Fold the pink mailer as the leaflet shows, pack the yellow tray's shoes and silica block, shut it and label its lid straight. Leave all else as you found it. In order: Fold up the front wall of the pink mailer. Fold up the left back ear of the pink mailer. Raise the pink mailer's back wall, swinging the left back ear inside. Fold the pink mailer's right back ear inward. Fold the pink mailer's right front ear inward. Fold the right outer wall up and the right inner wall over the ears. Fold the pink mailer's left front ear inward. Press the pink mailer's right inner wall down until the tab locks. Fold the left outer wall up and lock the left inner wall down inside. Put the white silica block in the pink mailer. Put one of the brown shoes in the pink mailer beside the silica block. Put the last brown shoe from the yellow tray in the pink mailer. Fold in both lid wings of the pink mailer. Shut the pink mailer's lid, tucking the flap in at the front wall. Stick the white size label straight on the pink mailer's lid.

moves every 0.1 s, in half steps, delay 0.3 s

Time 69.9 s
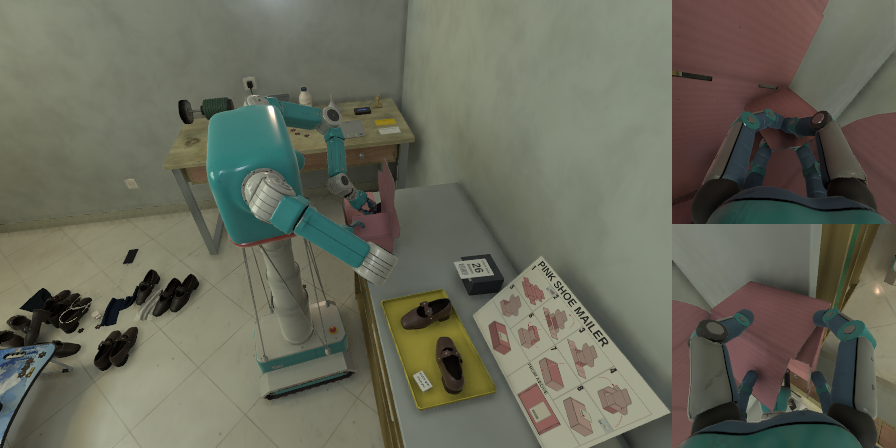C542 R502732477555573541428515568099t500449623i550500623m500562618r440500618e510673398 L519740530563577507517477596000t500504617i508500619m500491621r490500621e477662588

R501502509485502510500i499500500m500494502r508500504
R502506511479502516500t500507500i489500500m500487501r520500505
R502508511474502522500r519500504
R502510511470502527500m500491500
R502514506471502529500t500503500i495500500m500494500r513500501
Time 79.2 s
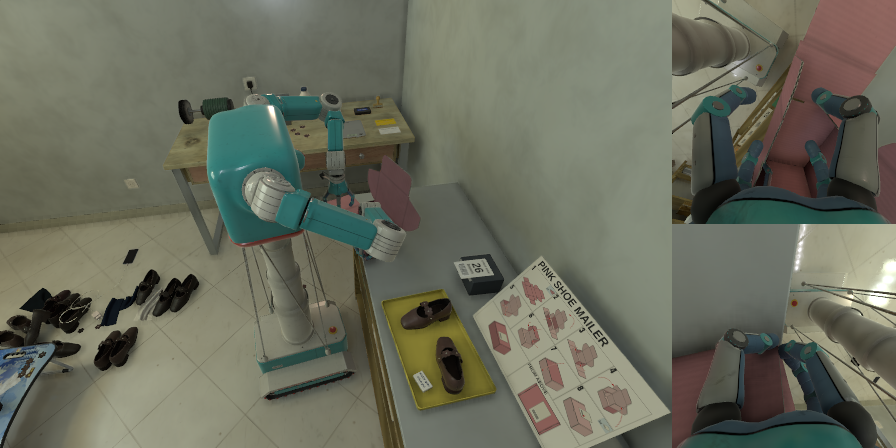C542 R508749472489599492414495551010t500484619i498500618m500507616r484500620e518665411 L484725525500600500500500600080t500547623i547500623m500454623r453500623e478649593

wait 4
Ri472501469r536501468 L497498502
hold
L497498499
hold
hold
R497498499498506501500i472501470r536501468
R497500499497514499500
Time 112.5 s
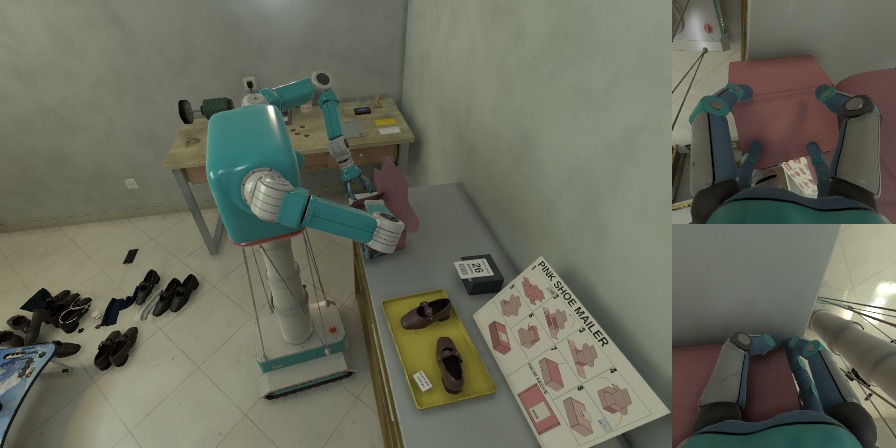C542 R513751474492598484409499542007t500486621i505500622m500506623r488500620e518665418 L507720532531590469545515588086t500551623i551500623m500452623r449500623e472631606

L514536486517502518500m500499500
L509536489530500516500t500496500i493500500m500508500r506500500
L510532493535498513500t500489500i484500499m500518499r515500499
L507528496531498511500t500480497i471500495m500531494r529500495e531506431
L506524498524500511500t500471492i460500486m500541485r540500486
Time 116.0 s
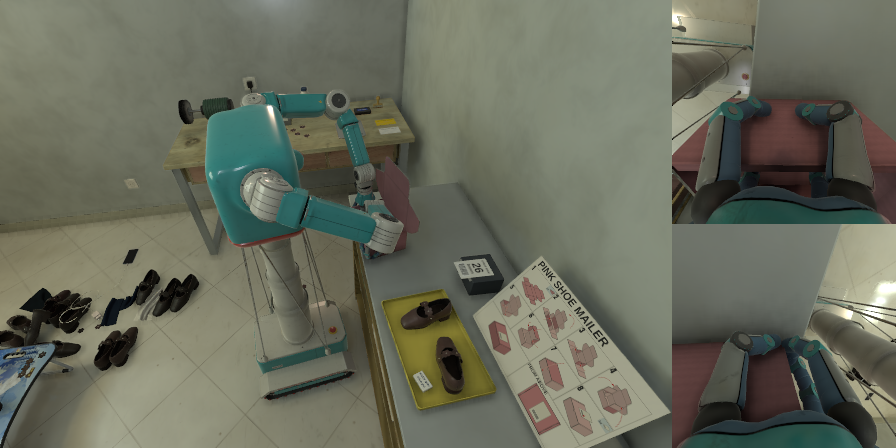C542 R513751474492598484409499542007t500486621i505500622m500506623r488500620e518665419 L512746531501600499542501591028t500523620i524500621m500482620r481500619e487640576

Lt500490496i481500491m500516492r516500492
Lt500490496i480500490m500517491r517500491
Lt500489496i479500490m500518490r518500490
Lt500489495i478500488m500519488r519500488
Lt500488493i477500486m500520486r520500486
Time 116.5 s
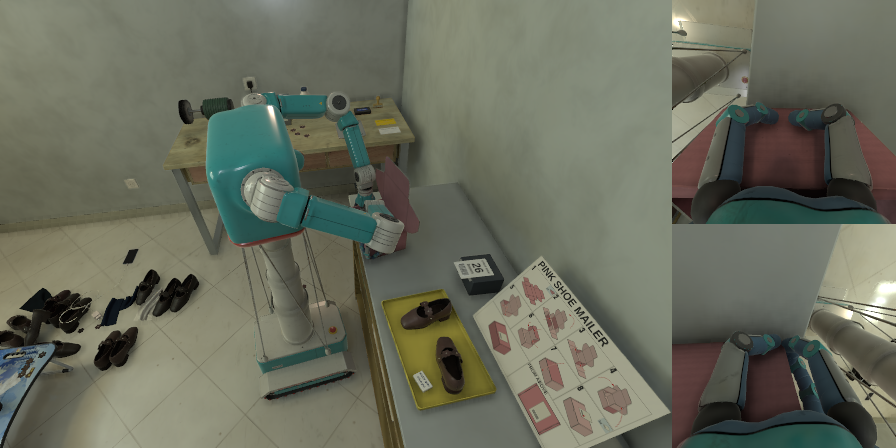C542 R513751474492598484409499542007t500486621i505500622m500506623r488500620e518665418 L512748532500600500542500591012t500515618i517500618m500490617r490500617e487641575

Lt500487492i476500485m500521485r521500485
Li475500484m500522484r522500484
L500510500504500502500t500488493i477500486m500520486r520500486
L500510500509502503500t500494497i484500492m500513492r513500493
L502510499512502504500t500499499i491500496m500507496r507500497
L503512501512502504500t500501500i495500498m500503499r503500499e506508470
L501518502511502505500t500502501i498500500m500499501r499500501
L501524502509502503500t500503502i500500501m500497502r497500502
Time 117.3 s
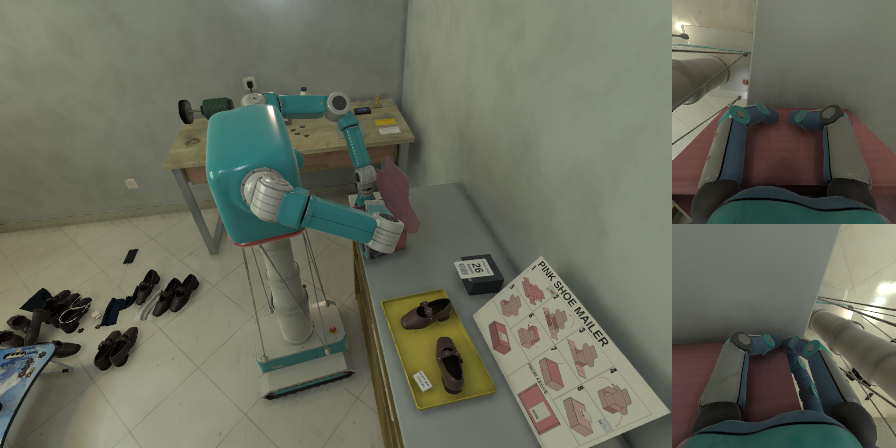C542 R513751474492598484409499542007t500486621i505500622m500506623r488500620e518665418 L512748532498600504543497590012t500516619i517500619m500491618r490500618e488642573

L501522502t500504503i502500502m500496503r495500503
Li503500502m500496502
Lt500501501i500500501m500499501r499500501
Lm500500501r500500501
hold
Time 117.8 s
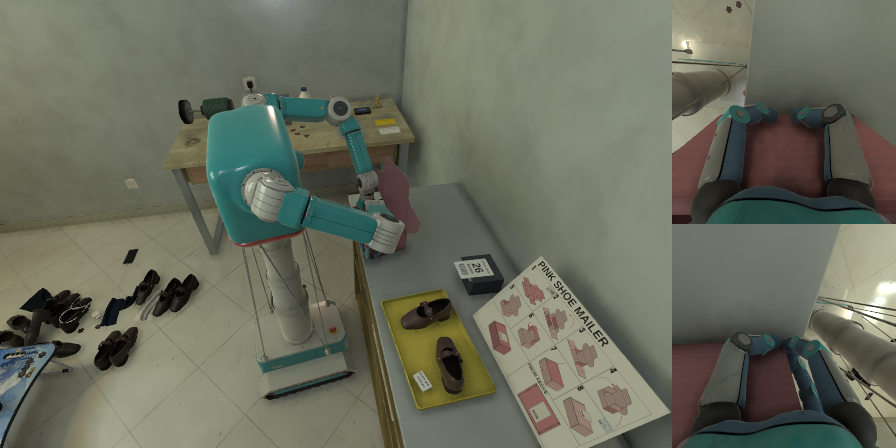C542 R513751474492598484409499542007t500486621i505500622m500506623r488500620e518665418 L512751533496599512544491589019t500520621i518500620m500488620r487500620e489644568

Lm500500501
hold
hold
hold
hold
hold
hold
Li500500501
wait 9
Lt500496499i495500498m500505498r504500498
Lt500486494i481500489m500519489r519500489
Lt500476485i467500475m500532474r532500475
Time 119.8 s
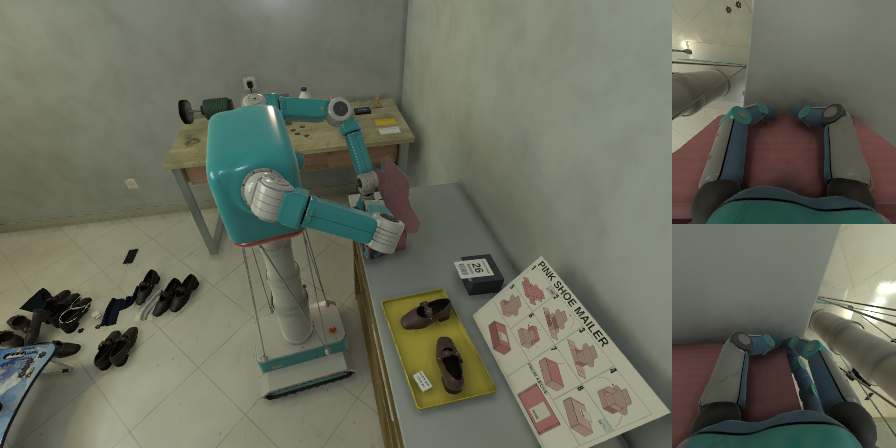C542 R513751474492598484409499542007t500486621i505500622m500506623r488500620e518665418 L512751533496599512544491589020t500520621i518500622m500487621r487500621e489644568

Lt500473480i463500466m500535465r535500466
Lt500475481i464500468m500535465
R500498500500500500500 L500498500t500476482
hold
hold
hold
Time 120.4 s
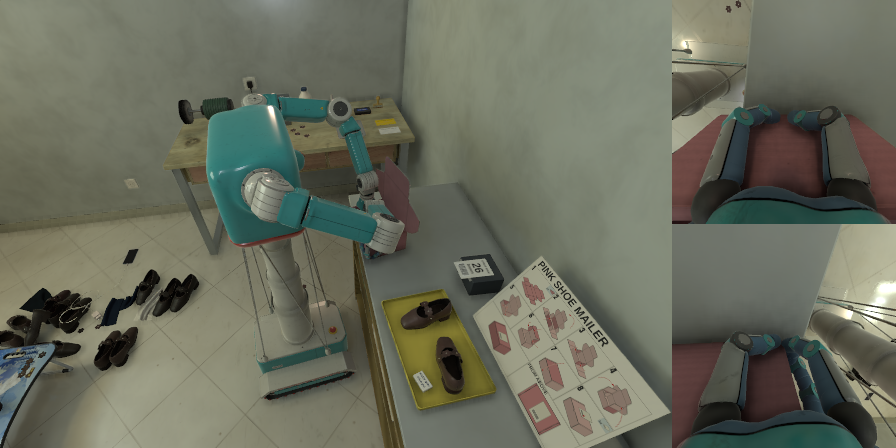C542 R513751474492599485409499542007t500486621i505500622m500506623r488500620e518665418 L512751532496599511544492589012t500515620i515500620m500490620r490500620e489644568

hold
L498508501t500481488i470499477m500530474r530500475
L497518502t500485491i474499482m500527479r526499480
L497520502t500482488i470499478m500530475r529499476
Lt500478484i467500472m500532470r532500471
Lt500475481i464500468m500535466r534500467
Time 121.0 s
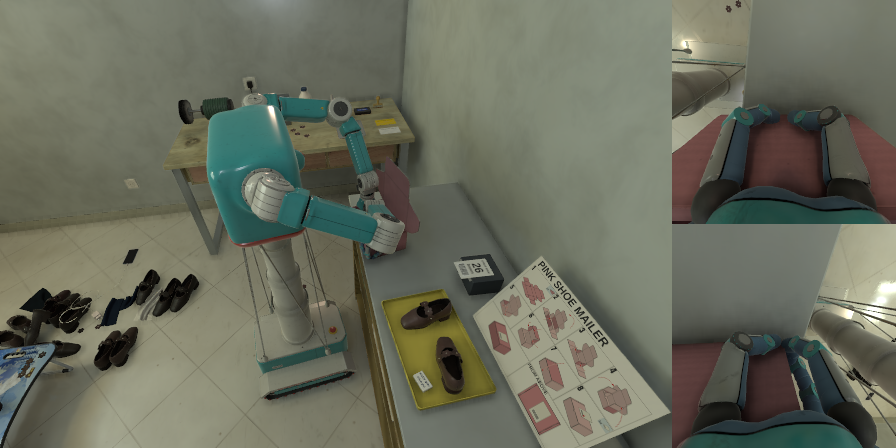C542 R514751474492598485409499542007t500486621i505500622m500506623r488500621e518665418 L512751532496599511544491589012t500515620i515500620m500490620r490500619e488644568

hold
Lt500478483i466500471m500533469r532500470
L497524502t500483489i472500480m500527478r527500479
L498528504t500488493i479500487m500521486r520500487
Lt500494497i487500493m500513492r512500493
Lt500498499i493500496m500507496r506500497
Lt500500501i496500498m500504498r503500499
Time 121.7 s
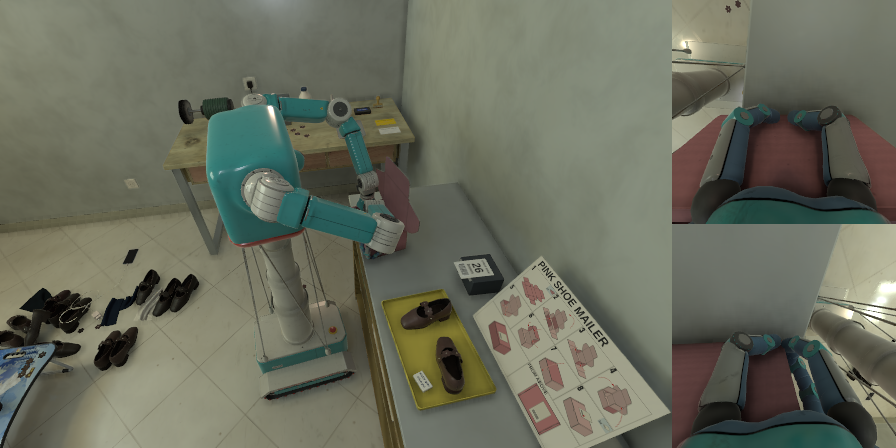C542 R513751474492598485409499542007t500486621i505500622m500506623r488500621e518665418 L512751532496599511544491589012t500515620i515500620m500490620r490500619e488645568

Lt500501501i498500499m500501499r501500500
Lt500502502i500500501m500500501r499500501
Lt500502501i501500501m500499501r498500501
L495524503t500502501i501500501m500498501r498500501
Rt500511493i477500483m500477483 L497524502t500501500i499500500m500500499r499500501
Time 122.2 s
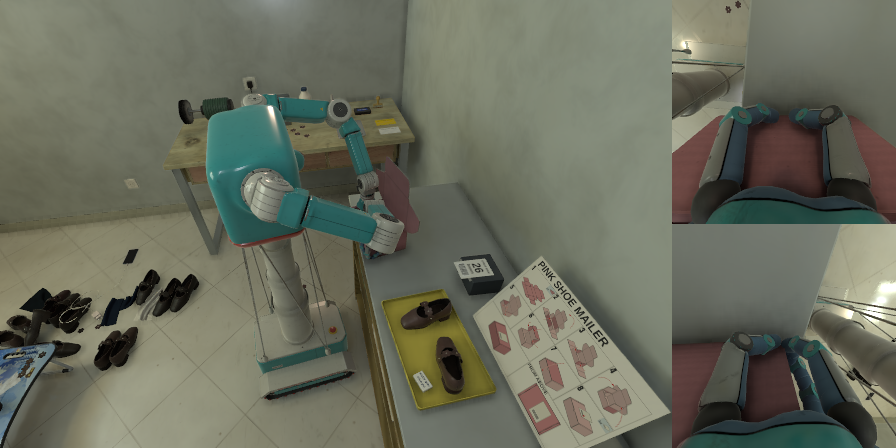C542 R513751474492598485409499542007t500486621i505500622m500506623r488500621e518665418 L512752533496599512544491589016t500518622i517500621m500489621r489500620e488645568

R503496501500504500500t500510494i479500484m500478484r516500490 L507518503500506500500t500496498i493500498m500506497r506500498
R502492499500510500500i479500485m500479485r515500490 L519512499500512500500t500491496i486500494m500513493r513500493
R503488498498514501500t500509495i480500486r515500491 L532504498500516500500t500491496i486500493m500513493
R505488497500514500500i481500486m500480486r514500491 L537498497500516500500t500490496i485500493m500514493r513500493
R505490497500512500500 L529496497500514500500t500491496
R501492497501510502500t500506497i485500491m500485491r511500494 L518496498t500494497i489500495m500510494r510500494
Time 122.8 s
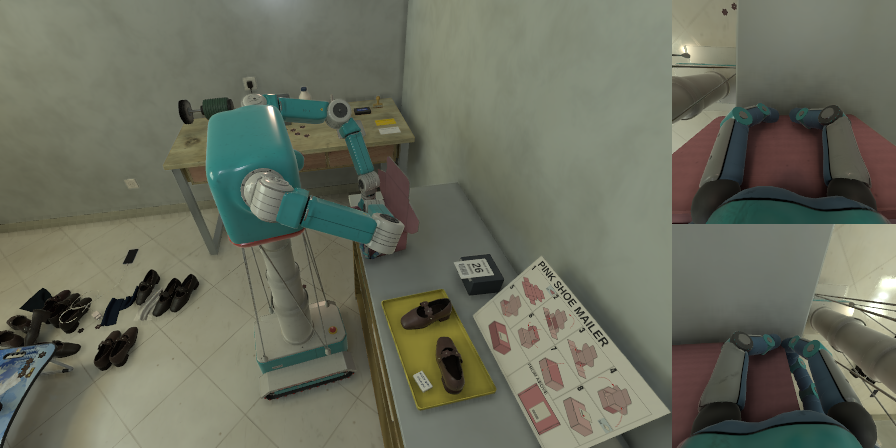C542 R513750473491598485412499548007t500486621i505500622m500506623r488500621e518665417 L516752532497599512551491586014t500517621i516500621m500490620r490500620e488646567

Rt500502499i495500497m500495497r504500498 L507496500503504501500t500498499i496500498m500504498r503500498
R499496498502502499500t500499500i501500500m500501500r499500500 L503498501t500501500i501500500m500499500r499500500
Rt500498500i502500500m500502500r498500500 Lt500502500i502500500m500498500r498500500
Rt500497500i503500500m500503500r497500500
Rt500496499i504500499m500504499r496500499
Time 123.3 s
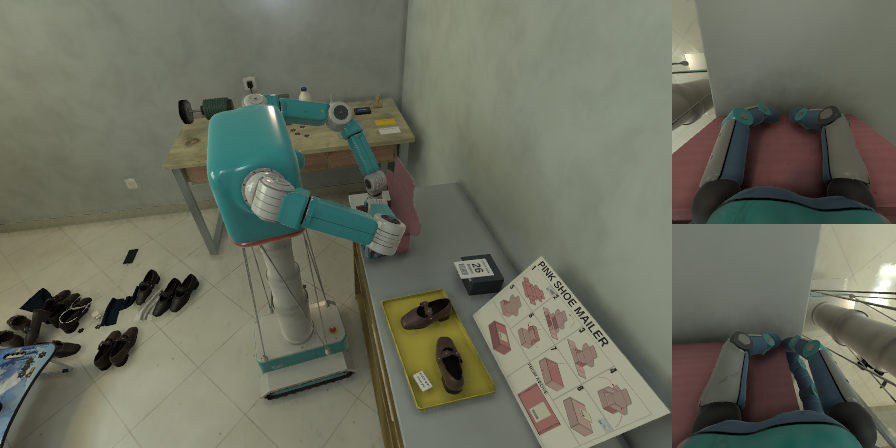C542 R514749473489598485416499554010t500485622i507500623m500507623r487500621e518665416 L521751531497599511557492582015t500517622i517500621m500489621r489500621e488647566

Rt500494501i513500500m500512500r492500501 Lm500500499r500500499
Rt500497501r491500501 Lm500500499
Rr493500502
R498498501t500500501i506500500m500505500r499500501
Ri503500500
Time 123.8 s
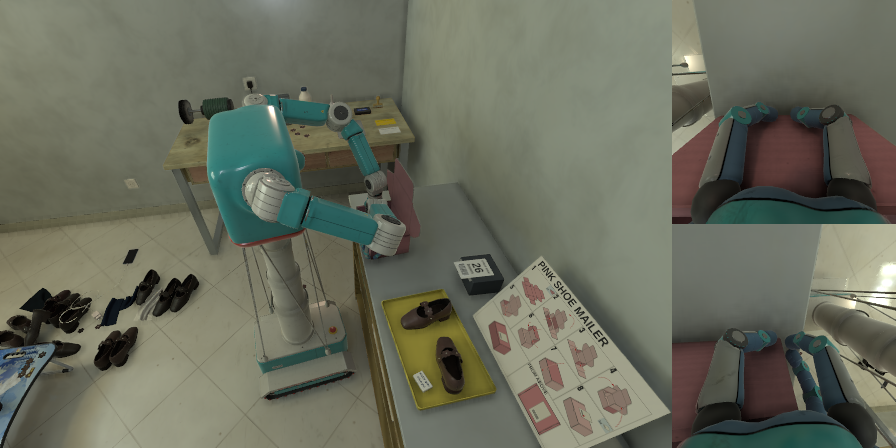C542 R514749473490598486416499554026t500479622i518500623m500518623r478500622e518665416 L521751532498599512557491582018t500519622i518500621m500487620r487500620e488648565

hold
Rm500501500
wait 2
Rt500497500i502500500m500502500r498500500 Lt500505500i506500500m500492501r491500501
Lt500507501i509500501m500490502r489500502
Rt500498500m500502500 Lm500489502r489500502
Lt500503501i504500501m500492502r493500502
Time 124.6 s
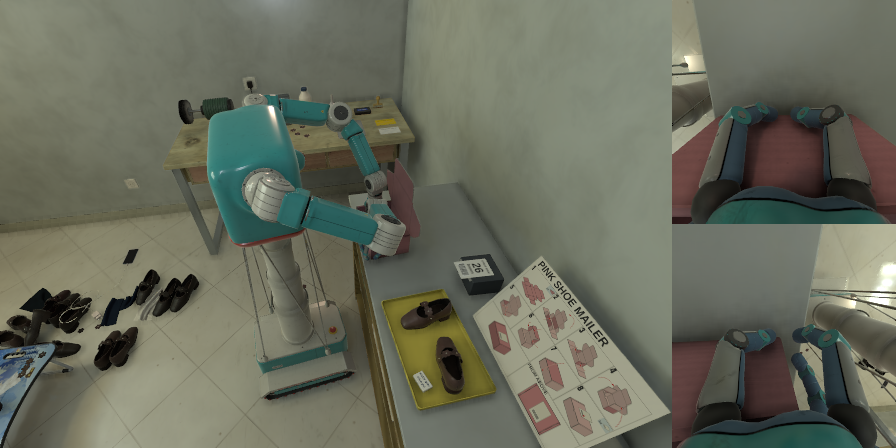C542 R514749473490598486416499554030t500478623i522500623m500522623r478500623e518665416 L521751532498599512557491582020t500520622i519500621m500486620r486500620e488648565

R499486498 L498486501i501500501r496500501
R500466500 L498466501
R500440500 L500440500e507446510
R502416499 L500416500
R504406488500502500500t500491500i509500500m500509500r492500500 L495400503
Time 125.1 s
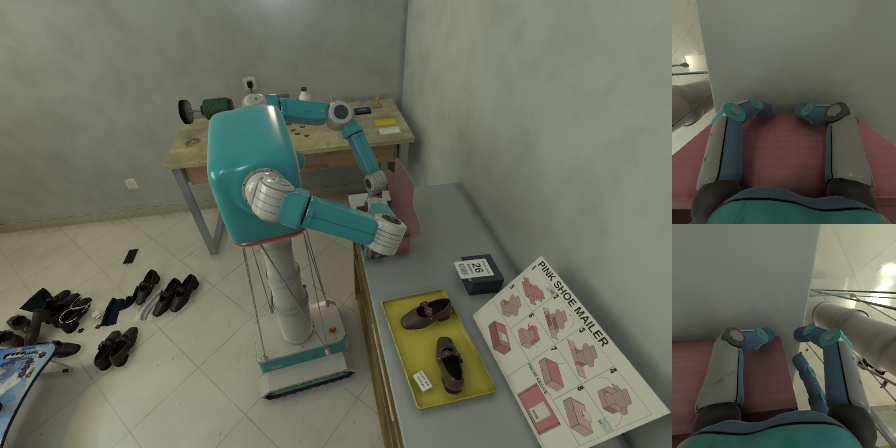C542 R514746473490598486416499554034t500476623i523500623m500524623r476500623e519663415 L521748532498599512557491582037t500525623i526500623m500475623r475500623e489645567

R507412471500504500500t500483500i517500500m500517500r483500500 L489396512
R512434446502508499500 L477408534494500499500e484422556
R520468417501510497500 L463428560492500498500e469426580
R522490399502512496500r495500500 L453446577489498498500e458442593
R522498396502514496500 L450456581487498499500e449456594
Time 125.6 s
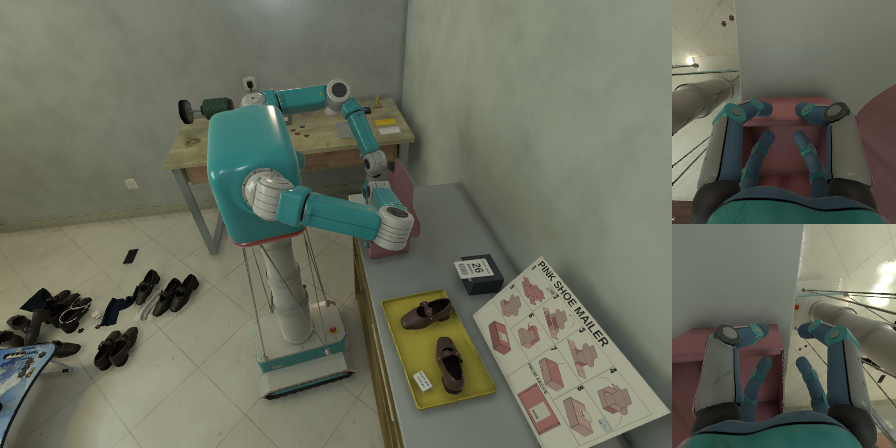C542 R516725467490599487418499557059t500463623i535500623m500536623r464500623e522651406 L519724535498599511557492582037t500525623i526500623m500475623r475500623e488624575

R523500394502514496500 L455464573489500498500e447464583
R523502394502514496500 L464472555492500498500
R522504396503514498500 L477482534
R524504395503514498500 L490490514498500501500
R524504395502514496500
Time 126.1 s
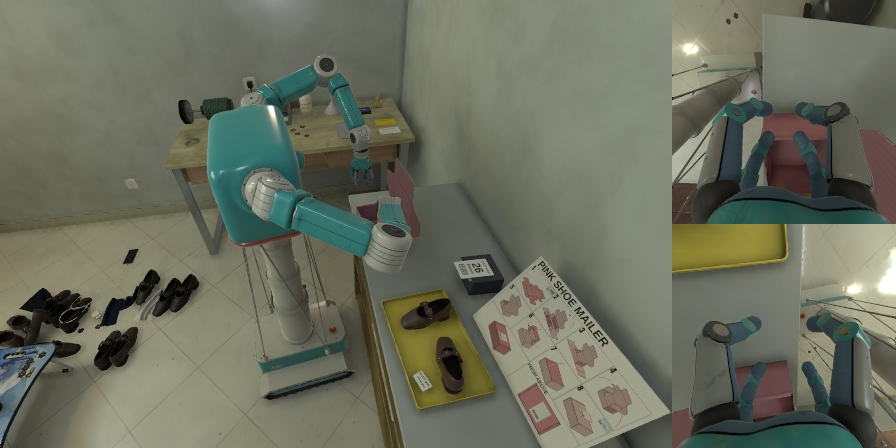C542 R523724440492599490426500567068t500459623i540500623m500540623r460500623e513644380 L508713554501600501556499583037t500525623i526500623m500475623r475500623e475612598

R524506395502514496500e452468443
R524506395502514496500
R524504398502514496500
R522504396502516496500
R524504395502514496500
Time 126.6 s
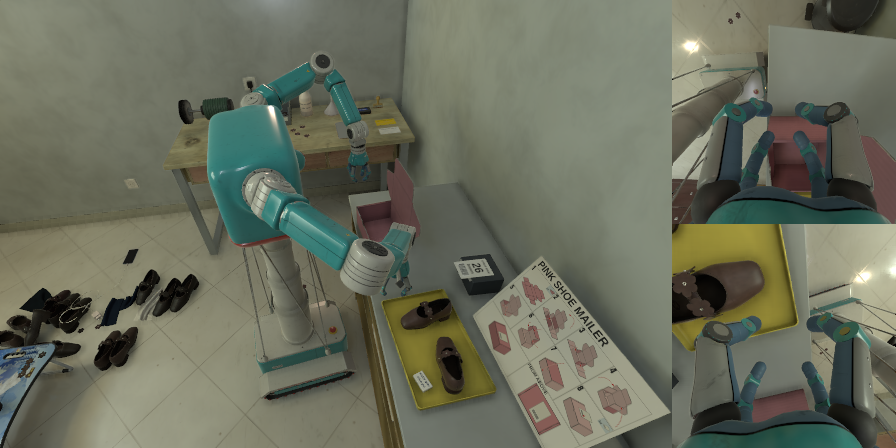C542 R529726412494600494435500576068t500459623i540500623m500540623r460500623e500636362 L506713556500600500556500583037t500525623i526500623m500475623r475500623e473612600

R524504395502514496500
R522506396502514496500
R522506396502514496500
R524506395502514496500
R524504398502514496500
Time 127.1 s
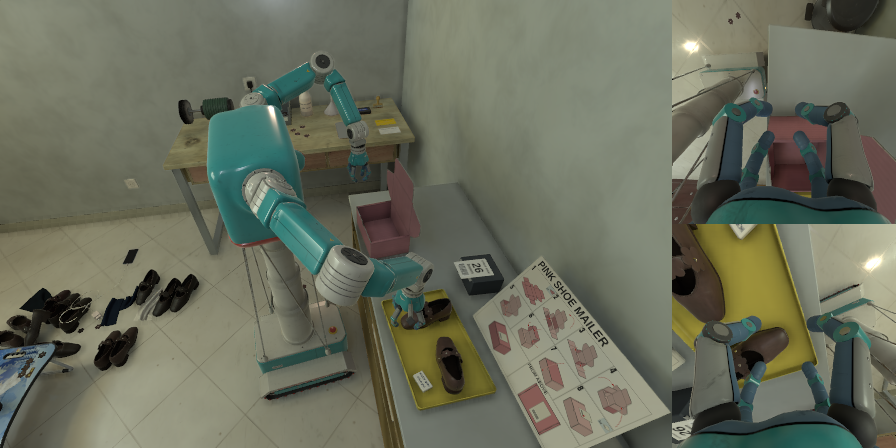C542 R535728384496600497446500584068t500459623i540500623m500541623r460500623e489631354 L506713556500600500556500583037t500525623i526500623m500475623r475500623e473611600

R521504402502514496500e492500496
R518504411502512496500
R515502432501510497500
R508502458
R503498483
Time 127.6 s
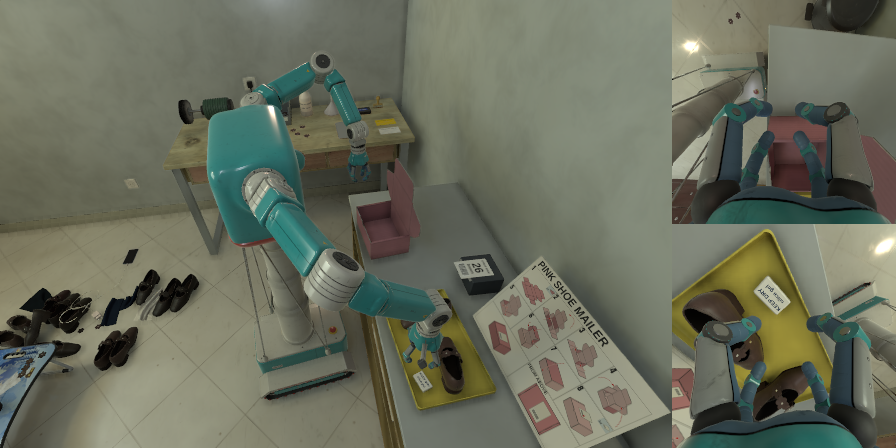C542 R541729357499600500457500590068t500459623i540500623m500540623r460500623e486631352 L506712556500600500556500583037t500525623i526500623m500475623r475500623e474611600

hold
hold
R499498498
R499500498t500504500i496500500m500496500r504500500
R496516501i495500499m500495499r505500499
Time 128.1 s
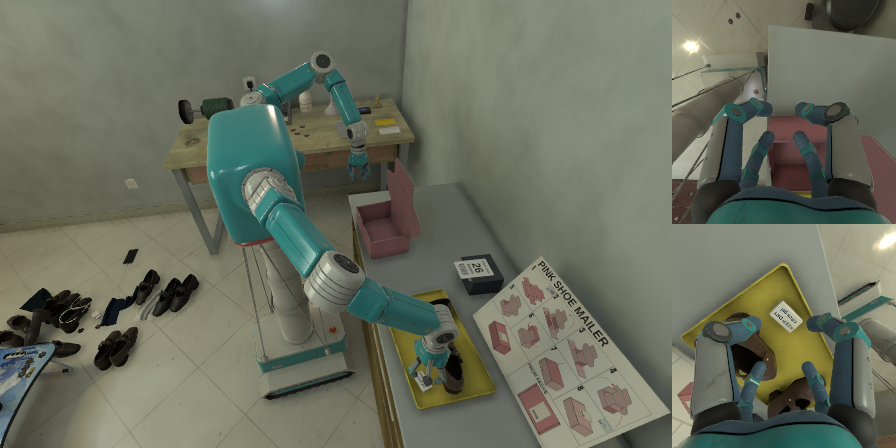C542 R543730352499600500459500591068t500459623i540500623m500541623r460500623e486632352 L506713556500600500556500583037t500525623i526500623m500475623r475500623e474611600

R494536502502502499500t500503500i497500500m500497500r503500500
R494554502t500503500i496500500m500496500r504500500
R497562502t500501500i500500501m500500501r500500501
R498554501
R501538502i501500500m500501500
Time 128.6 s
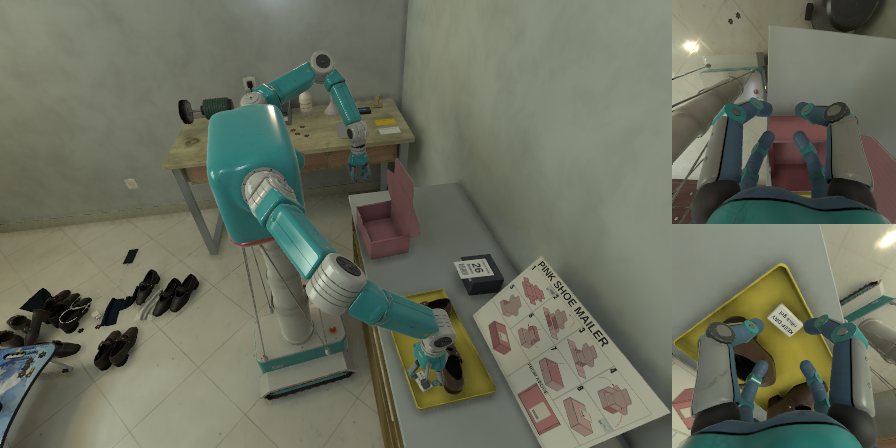C542 R542737352500600500459500591060t500463623i537500623m500537623r463500623e487637352 L506713556500600500556500583037t500525623i526500623m500475623r475500623e474611600

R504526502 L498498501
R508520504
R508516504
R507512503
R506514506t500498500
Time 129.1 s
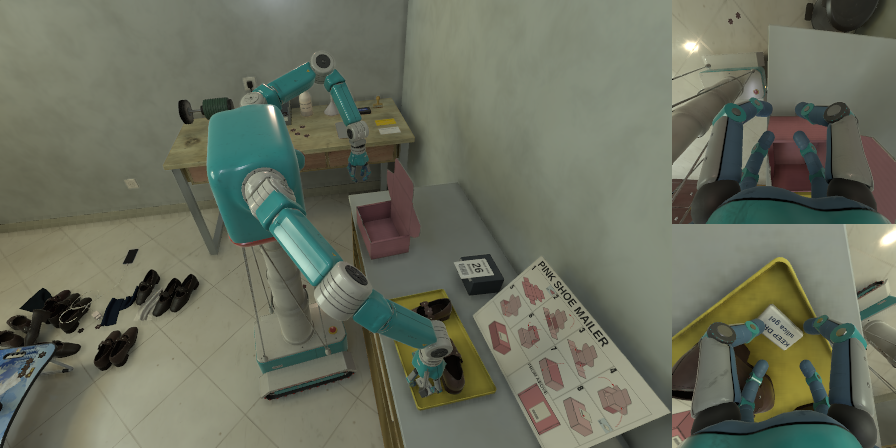C542 R543748353500600500459500591060t500464623i537500623m500537623r463500623e490646355 L506713556500600500556500583037t500525623i526500623m500475623r475500623e474611600

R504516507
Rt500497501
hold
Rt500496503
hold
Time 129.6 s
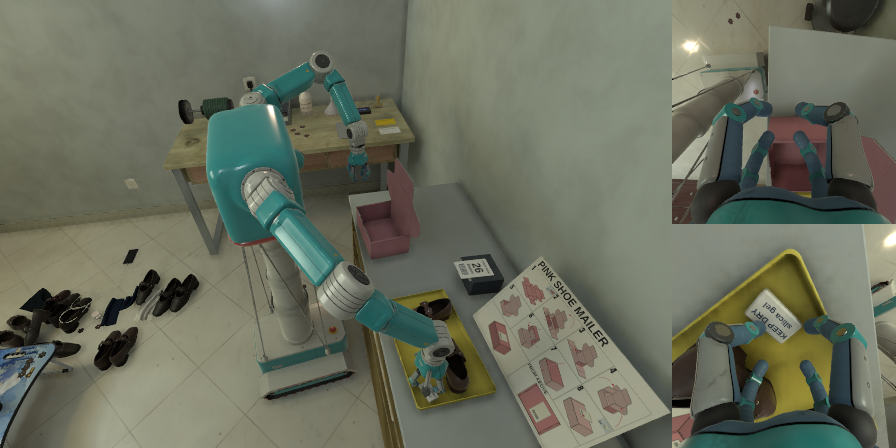C542 R545749353501600498460502592058t500465621i537500623m500537623r463500623e491647357 L506713556500600500556500583037t500525623i526500623m500475623r475500623e474611600

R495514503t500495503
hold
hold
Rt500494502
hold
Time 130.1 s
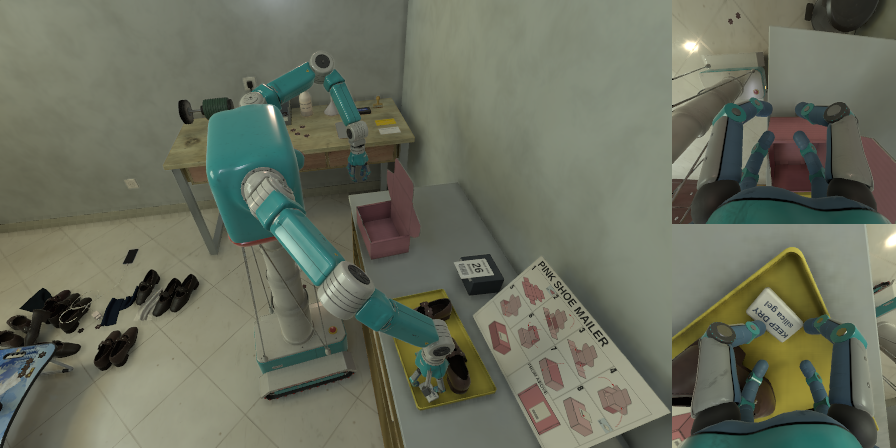C542 R545748353502600498460502591059t500465623i537500623m500537623r463500623e492647357 L506713556500600500556500583037t500525623i526500623m500475623r475500623e474611600

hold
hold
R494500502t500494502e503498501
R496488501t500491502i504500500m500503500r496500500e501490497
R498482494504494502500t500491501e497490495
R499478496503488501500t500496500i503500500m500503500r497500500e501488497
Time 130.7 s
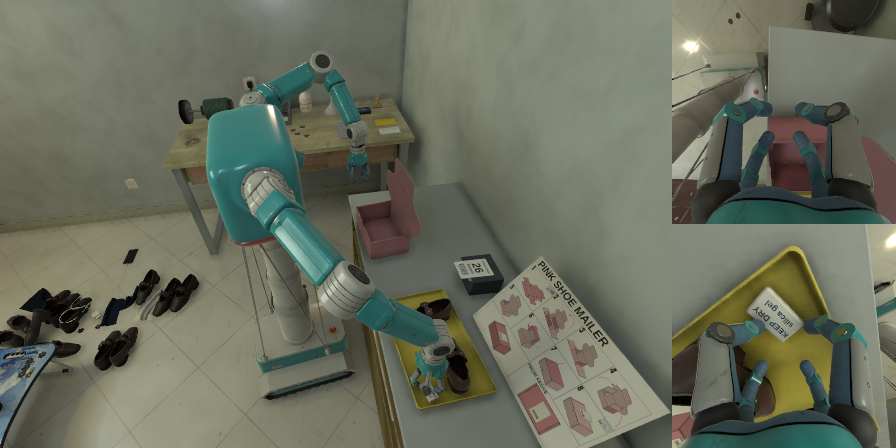C542 R545748353501600499459501591063t500461624i537500623m500537623r463500623e492646357 L506713556500600500556500583037t500525623i526500623m500475623r475500623e474611600

R498484494500480500500t500502499e499492498
R497492492500474500500t500505499
R496496491500470500500t500504499
R497496488500466500500
R498496489500466500500
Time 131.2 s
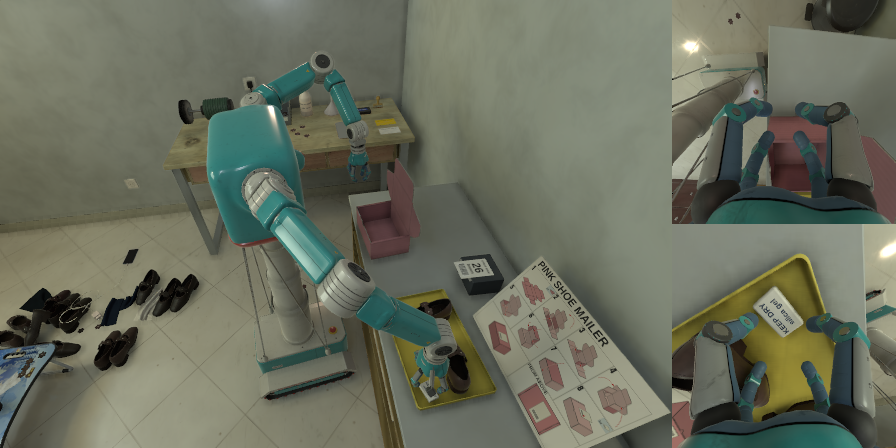C542 R545745352500600500447500585069t500457624i540500623m500540623r460500623e491644356 L506713556500600500556500583037t500525623i526500623m500475623r475500623e473611600

R497498492500466500500
R497498492500468500500
R498498489500470500500
R497496492502476499500
R497498495500482500500
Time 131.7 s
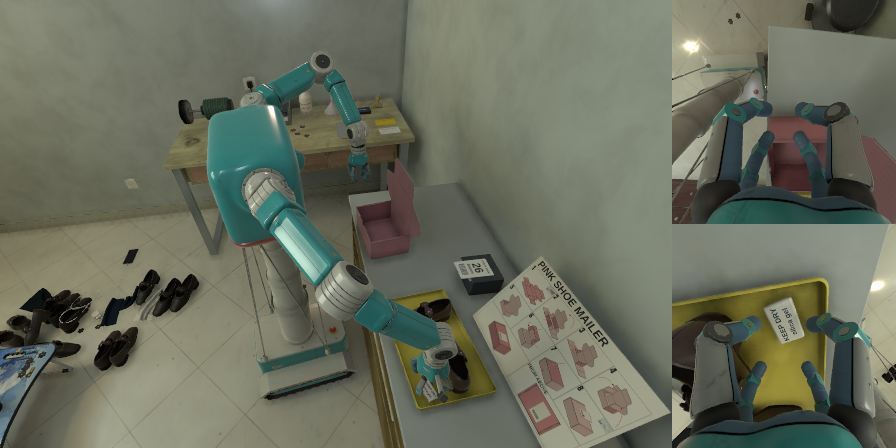C542 R545745349500600500422500563067t500459623i540500623m500540623r460500623e490645355 L506713556500600500556500583037t500525623i526500623m500475623r475500623e473611600

hold
hold
hold
R497508499
R497520499502498499500
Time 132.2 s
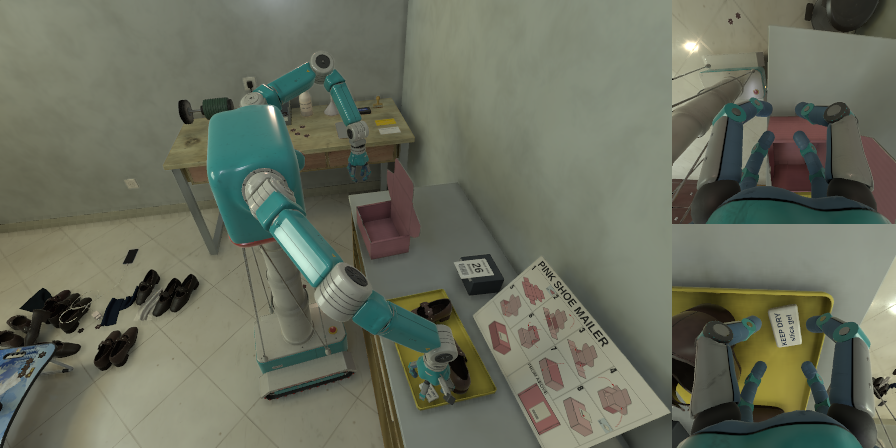C542 R545745348499600500416500554067t500459623i540500623m500540623r460500623e490645355 L506713556500600500556500583037t500525623i526500623m500475623r475500623e473611600

R499526498
R499524498
R496514498
R497504499
hold
hold
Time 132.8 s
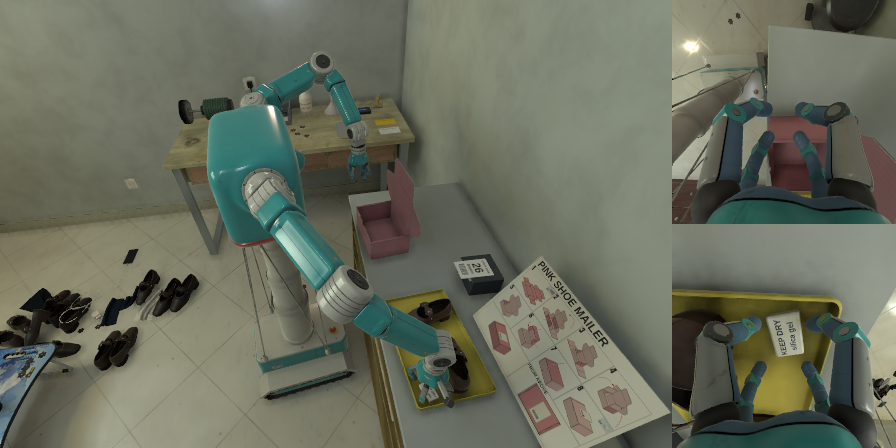C542 R544751348500600500415500553067t500459623i540500623m500540623r460500623e490650356 L506713556500600500556500583037t500525623i526500623m500475623r475500623e473611600

Rt500505500i495500501m500495500r505500500
hold
Rt500505500i495500500r505500500
Rt500506500i495500500m500495500r506500500
Rt500506500i495500500m500495500r506500500
Rt500506500i495500500m500495500r506500500
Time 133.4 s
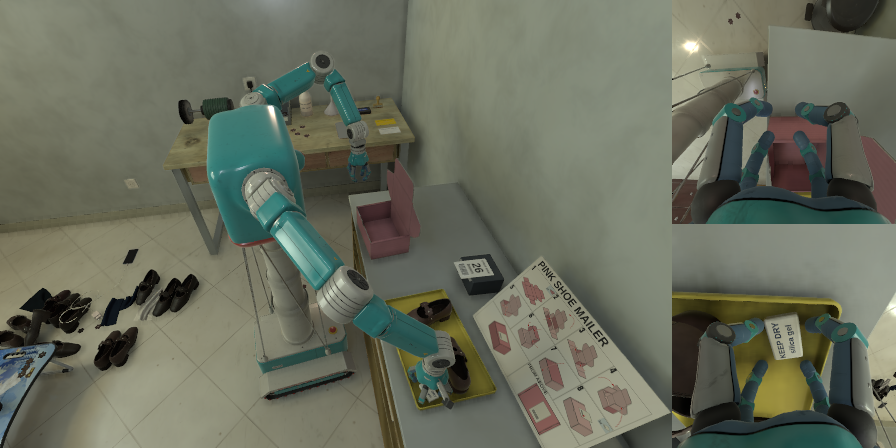C542 R544751347500600500415500553059t500464624i538500623m500536623r464500623e490650356 L506713556500600500556500583037t500525623i526500623m500475623r475500623e473611600

Rt500506500i495500500m500495500r506500500
Rt500506500i495500500m500495500r506500500
R498500501500500500500t500501500i499500500m500495500r506500500
Ri501500500m500495500r506500500
Rm500499500r506500500
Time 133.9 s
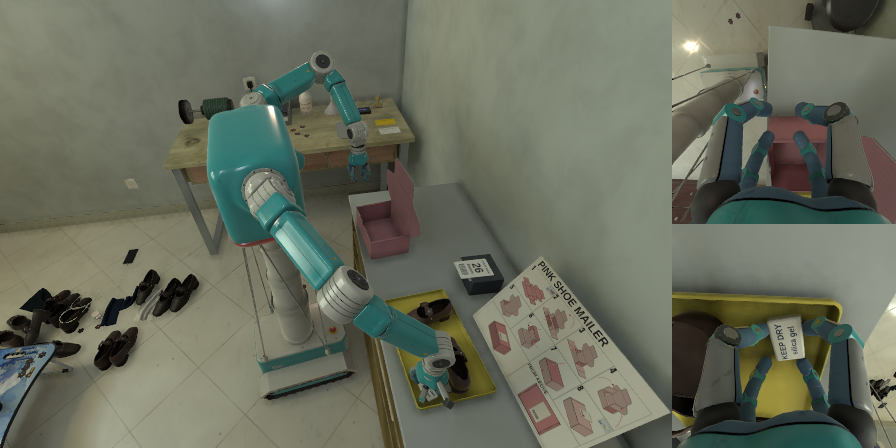C542 R544750347500600500415500553045t500471624i534500623m500529623r473500624e490650356 L506713556500600500556500583037t500525623i526500623m500475623r475500623e473611600

Rr506500500
Rm500501500r506500500
Rr506500500
Rr506500500
Rr507500500
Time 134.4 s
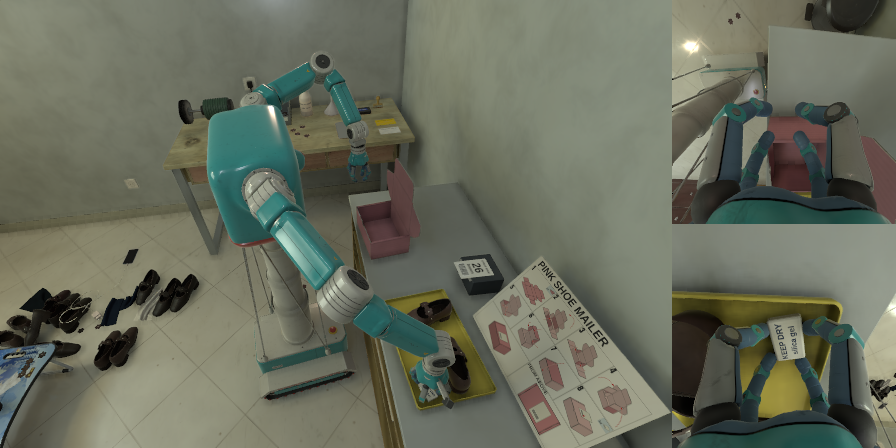C542 R544751348500600500415500553044t500470624i535500623m500528624r479500624e490650356 L506713556500600500556500583037t500525623i526500623m500475623r475500623e473611600

Rt500504499i496500499m500496499r504500498
Rt500507498i491500498m500492497r507500496
hold
hold
hold
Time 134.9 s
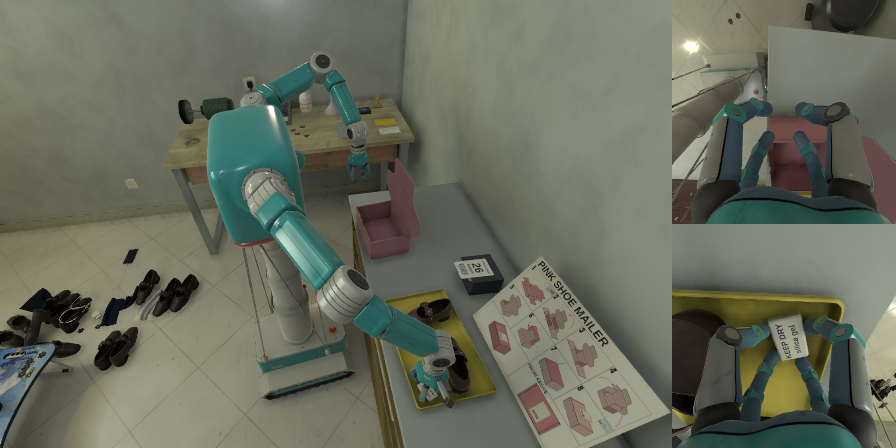C542 R544751348500600500415500553041t500472623i535500623m500526623r484500623e490650356 L506713556500600500556500583037t500525623i526500623m500475623r475500623e473611600

R499478498
R499454498
R500422500e488436482
R499406506
R497408531
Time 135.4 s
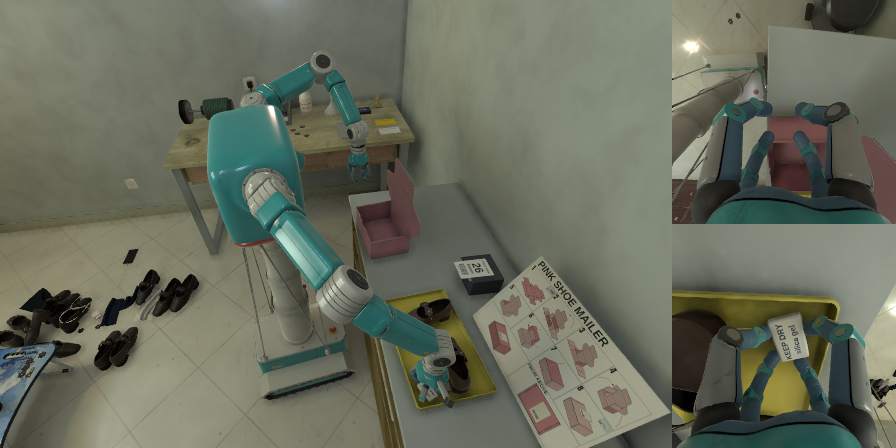C542 R544745347500600500415500553039t500474623i535500623m500526622r485500622e489647355 L507713556500600500556500583037t500525623i526500623m500475623r475500623e473611600

R495424561502500499500
R492454589
R490478605502500499500
R489490610502500499500
R490490612503500498500
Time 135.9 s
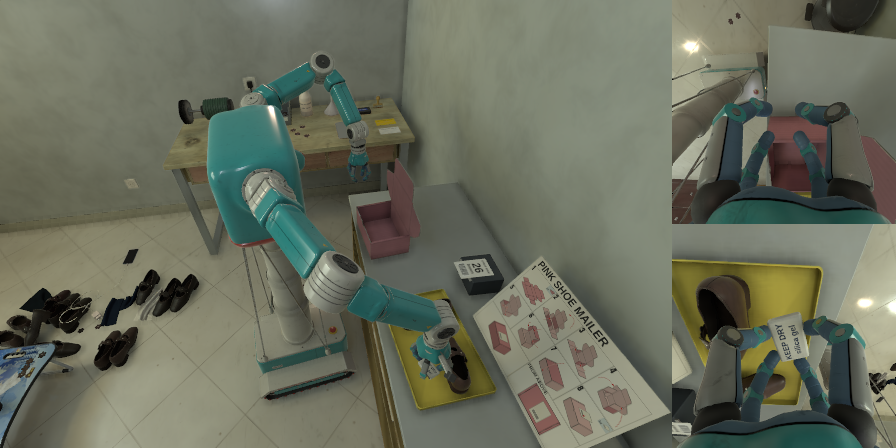C542 R543727362501600500415500553039t500474623i535500623m500526622r485500622e486631351 L506713556500600500556500583037t500525623i526500623m500475623r475500623e473612600

R489490613
R490490615
R490490612502502499500e537512523
R490490612503502498500e542512530
R489490613
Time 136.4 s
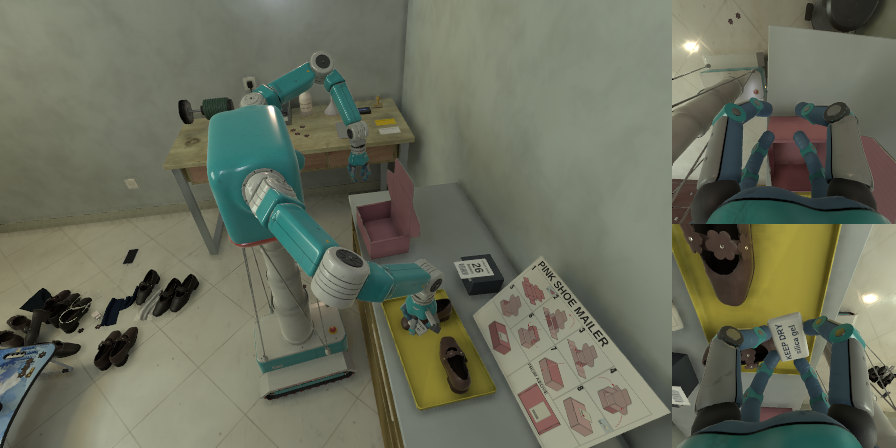C542 R541725390502600501415501553039t500474623i535500623m500526622r485500622e490632354 L506713556500600500556500583037t500525623i526500623m500475623r475500623e473612600

R487492611502500499500
R489490610502500496500
R489490613
R489490610502502499500
R489490613502502499500
